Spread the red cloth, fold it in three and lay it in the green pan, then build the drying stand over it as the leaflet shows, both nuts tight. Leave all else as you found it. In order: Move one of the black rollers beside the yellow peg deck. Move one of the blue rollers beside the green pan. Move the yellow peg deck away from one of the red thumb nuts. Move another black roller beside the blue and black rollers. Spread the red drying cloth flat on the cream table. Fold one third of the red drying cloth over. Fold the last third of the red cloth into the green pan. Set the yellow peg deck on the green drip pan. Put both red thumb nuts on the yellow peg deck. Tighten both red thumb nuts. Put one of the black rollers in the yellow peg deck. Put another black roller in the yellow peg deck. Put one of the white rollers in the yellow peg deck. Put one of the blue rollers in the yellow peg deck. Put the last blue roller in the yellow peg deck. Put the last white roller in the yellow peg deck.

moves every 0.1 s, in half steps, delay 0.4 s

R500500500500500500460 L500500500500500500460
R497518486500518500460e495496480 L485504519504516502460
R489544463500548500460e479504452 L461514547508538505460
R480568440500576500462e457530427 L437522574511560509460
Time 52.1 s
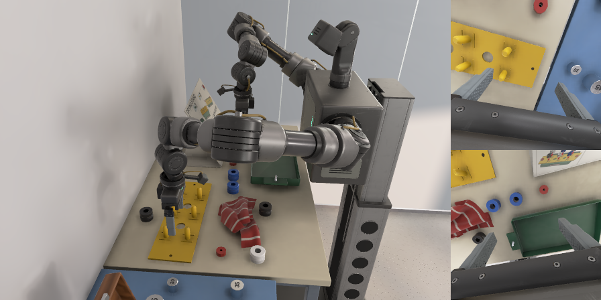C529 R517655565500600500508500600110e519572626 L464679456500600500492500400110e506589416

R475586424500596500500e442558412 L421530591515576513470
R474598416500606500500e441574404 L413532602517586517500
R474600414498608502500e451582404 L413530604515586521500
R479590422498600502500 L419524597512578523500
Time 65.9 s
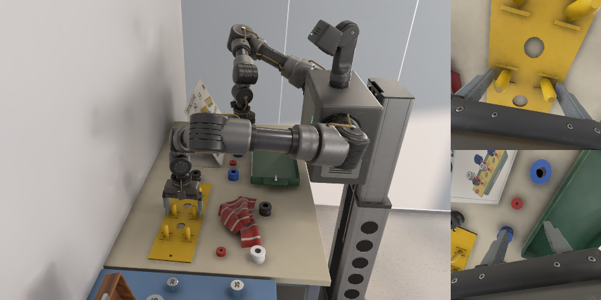C529 R518680582500600500582500558062e517586637 L464707497500600500401500512106e490604452

L500500500500500500460
L500500500500500500490
L500500500500500500490
L500496500500500500490
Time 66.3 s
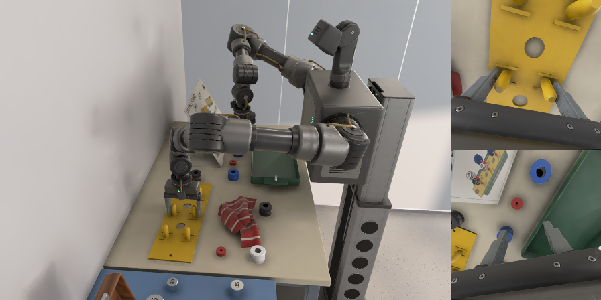C529 R518680582500600500582500558062e517586637 L464707497500600500401500512090e490604452

L500472500
L500442500
L502416500
L502404500e518432495
L502408500e520434497
L502424502
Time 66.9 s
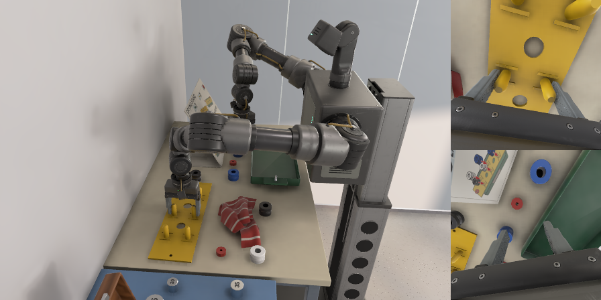C529 R517681581500600500582500558062e517586637 L464704497500600500401500512090e491600451

L500454502
hold
hold
hold
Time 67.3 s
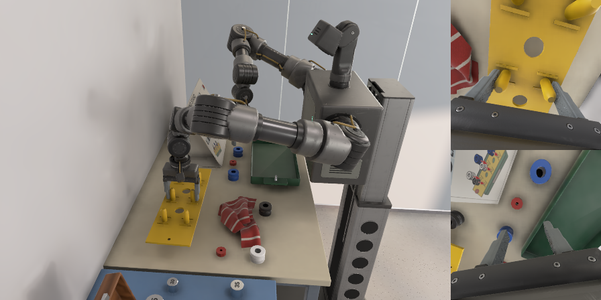C529 R518680582500600500582500558062e517586637 L465684497500600500401500512090e495588449

L477508508
L453520519500498500500
L436528526
L430530529500496502500
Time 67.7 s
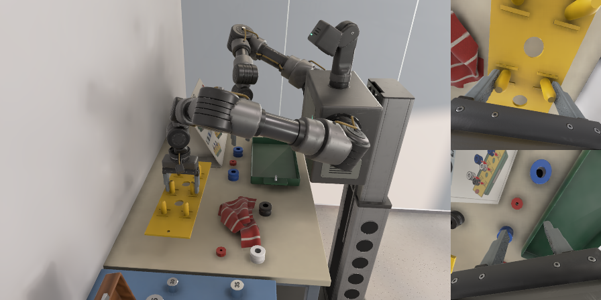C529 R518680581500600500582500558062e517586637 L464682497500600500401500512090e495587449

L428530529
L428530527500496502500
L432532525
L438534524498496502500e496570584
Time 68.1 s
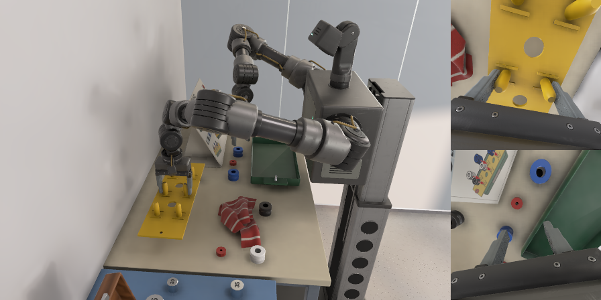C529 R518681582500600500582500558062e517586637 L452688502501600500401501510090e492593460

L459538517e498570564
L481540509
L494540502
R500500494 L498536498
